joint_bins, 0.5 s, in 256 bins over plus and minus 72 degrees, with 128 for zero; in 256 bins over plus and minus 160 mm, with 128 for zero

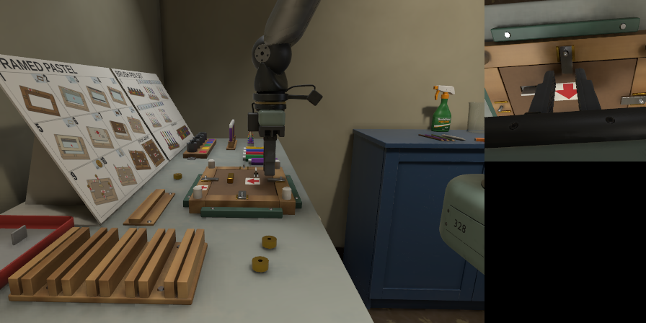R joints 56 31 14 120 -14 31 -33, 351 -306 54, 0 0 -100, -2 100 0, 24. Torso joints 513. Base. Camera 392 326 219, 2 -97 -23, -100 -2 0

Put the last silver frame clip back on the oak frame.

150 140 147 104 112 146 56 62 128 128 128 128
